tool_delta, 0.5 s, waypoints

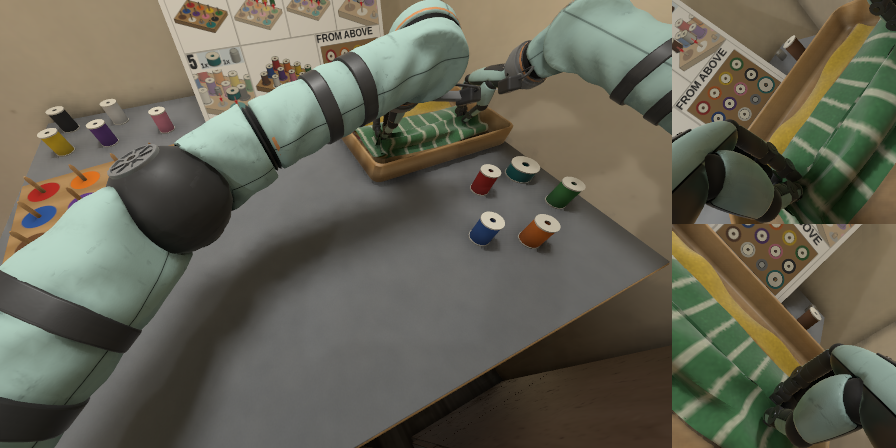R 256 282 476, -2 100 6, -34 -7 94, 0, tips 14 37 103, 18 49 106, 5 47 105. L 89 281 418, -1 100 7, 16 7 -98, 0, tips 13 -39 102, 18 -48 106, 3 -44 103. Base. Head 0 28. Camera 314, 0 80 60, 100 0 0

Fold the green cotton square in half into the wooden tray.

R499511501500500500500t504531480i498472484m499489494 L495484500500500499500t505470481i497527485m501508495 B500500500
